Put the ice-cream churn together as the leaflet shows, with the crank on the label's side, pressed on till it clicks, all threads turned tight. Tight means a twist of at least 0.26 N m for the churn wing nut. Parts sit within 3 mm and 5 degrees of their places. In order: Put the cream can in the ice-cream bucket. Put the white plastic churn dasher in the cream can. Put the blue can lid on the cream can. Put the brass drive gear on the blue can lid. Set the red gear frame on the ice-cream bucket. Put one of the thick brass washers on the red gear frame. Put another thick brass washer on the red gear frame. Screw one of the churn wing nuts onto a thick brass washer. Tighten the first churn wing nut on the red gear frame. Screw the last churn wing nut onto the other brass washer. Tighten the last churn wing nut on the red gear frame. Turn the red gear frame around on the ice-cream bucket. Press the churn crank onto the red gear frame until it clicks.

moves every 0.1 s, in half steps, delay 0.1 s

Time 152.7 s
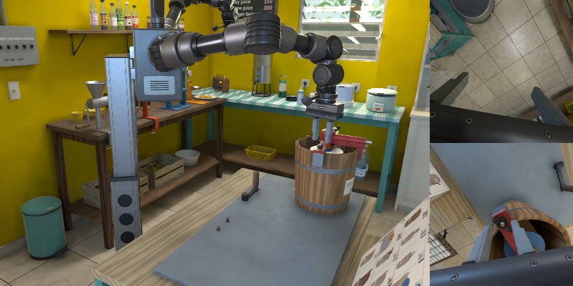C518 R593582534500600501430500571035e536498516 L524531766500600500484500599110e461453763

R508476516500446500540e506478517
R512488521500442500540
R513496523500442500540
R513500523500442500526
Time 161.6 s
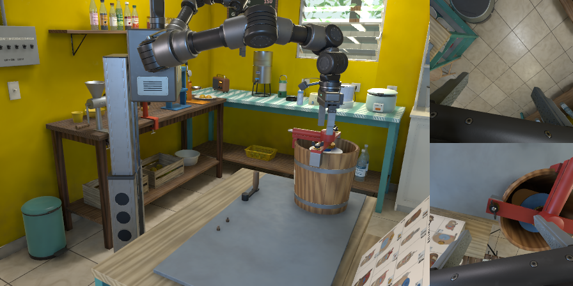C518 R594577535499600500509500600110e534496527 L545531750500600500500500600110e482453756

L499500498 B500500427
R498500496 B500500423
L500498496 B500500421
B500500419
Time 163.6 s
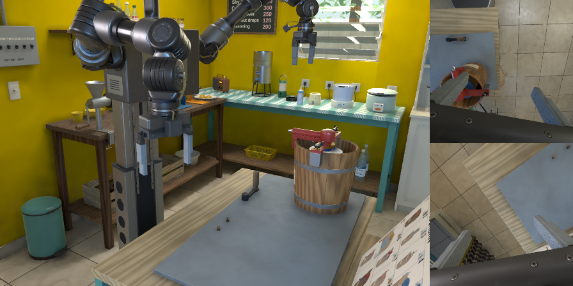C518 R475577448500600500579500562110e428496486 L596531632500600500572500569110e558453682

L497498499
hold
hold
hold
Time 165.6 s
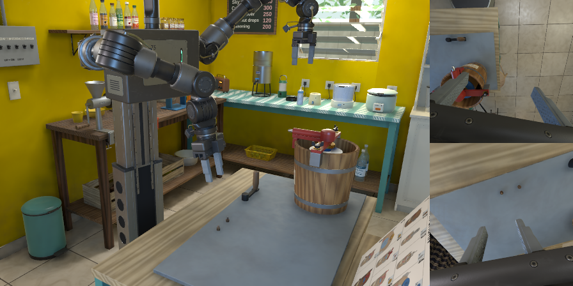C518 R506610510520598494555494584050e442515489 L596531632500600500572500569110e558453682

R543548590495488494500e566542542
R544544590496486491500e565536549
R545546591494486492500e564540552
R544548590494488492500e559548556
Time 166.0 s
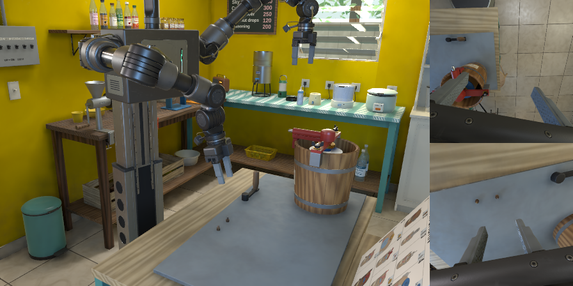C518 R515620528526596493546494589050e456524498 L596531632500600500572500569110e557454682

R546546589494488492500e558546561
R544548590494488492500e557546568
R543544586494488492500e550548569
R540544581494488492500e537560564
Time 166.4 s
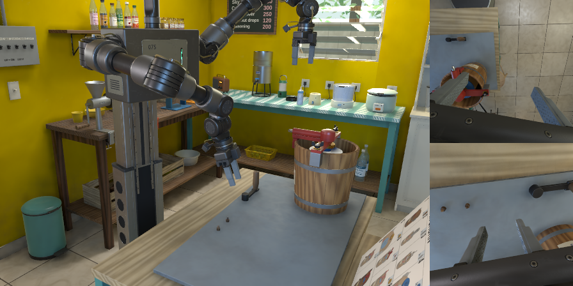C518 R525630547532594491538496593050e469533511 L596531632500600500572500569110e558453682

R533540571494490492500e522568556
R529538562495490494500e513566551
R524534551496492495500e510554544
R518532538496494495500e507544539
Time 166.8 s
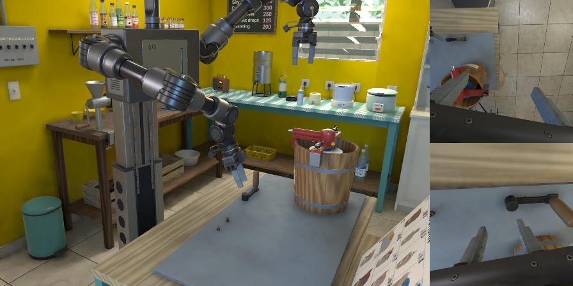C518 R532638562537592490530499595050e474546524 L596531632500600500572500569110e558453682

R512530525e498540523
R505526511499498498500e492532511
R501516502e493520503
hold
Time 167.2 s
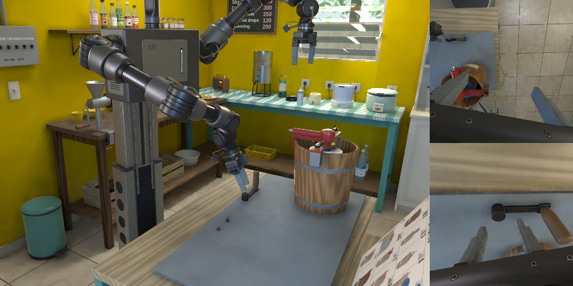C518 R535645568539592489527500596050e475555530 L596531632500600500572500569110e558453682

hold
hold
hold
R499518498
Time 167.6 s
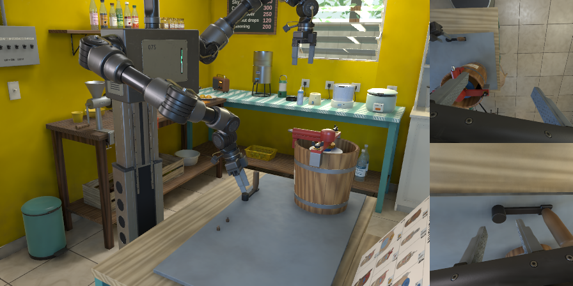C518 R535645568539591489527500596050e474555530 L596531632500600500572500569110e558453682

R500536496
R500538496
R501528497499498498500
R500518500
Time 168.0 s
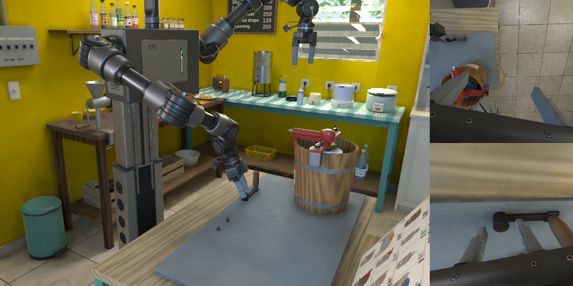C518 R535652567539591489527500596050e473559531 L596531632500600500572500569110e558453682

R498510501500500500460
R498504501500500500460
R500502500500500500460
R500500500500500500460
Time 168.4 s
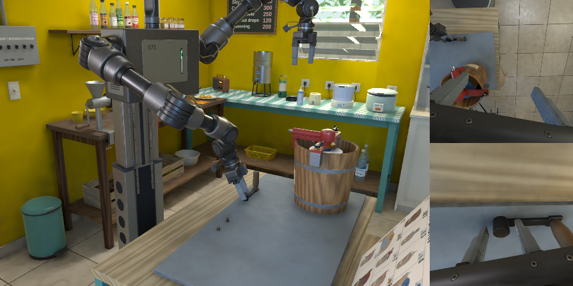C518 R535654567539591489527500596032e473560531 L596531632500600500572500569110e558453682

R500500500500500500468
hold
R500496500 L499502498500504500460
R502476504496492497500 L497514484496524500460
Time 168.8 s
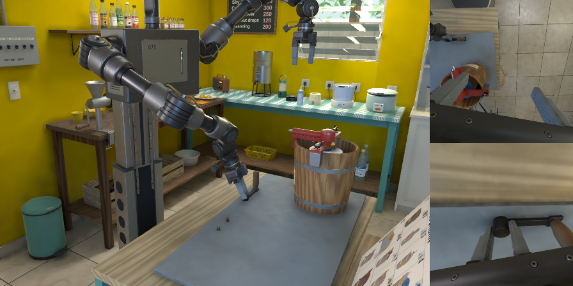C518 R535654567539591489527500596027e473560531 L596531632500600500572500569110e558453682

R507452506489482492500e512464488 L496528469491546500460
R516440510482468484500e516452488 L497534461490556498460
R524440518475458481500 L496536460489558496469
R527442520470456479500e511468495 L496536460489558494500
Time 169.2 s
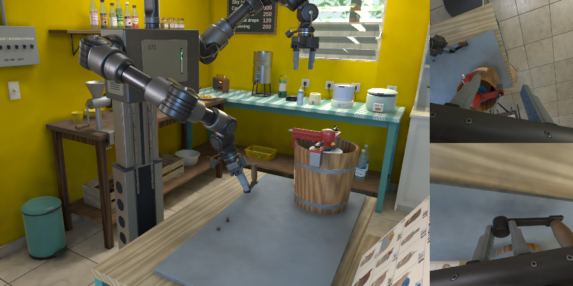C518 R538644569548587488510508599027e475554530 L596537625500600495591502542070e560456682

R528442522467456478500e504482494 L495536461489558494500
R528442522466458479500e498494492 L495534461489558494500
R530440521463458478500e502488495 L495534461489560492500
R529442519461460478500e505484497 L496534460489558490500
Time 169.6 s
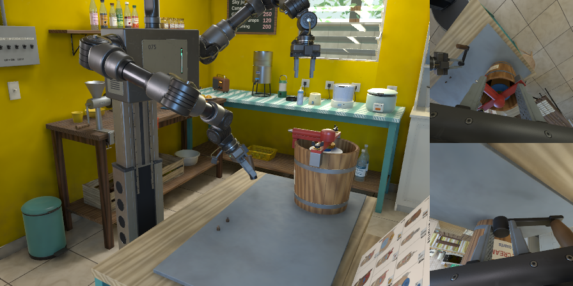C518 R544632574565575486482533593027e476550529 L595545617500599487600500501052e563459681

R528440522458462478500e507482501 L496536460489558490500
R529442524458464478500e509482505 L497536461489558490500
R529442524457466478500e514474511 L497534461490558487500
R529442524454468477500e519466517 L495534461489556485500
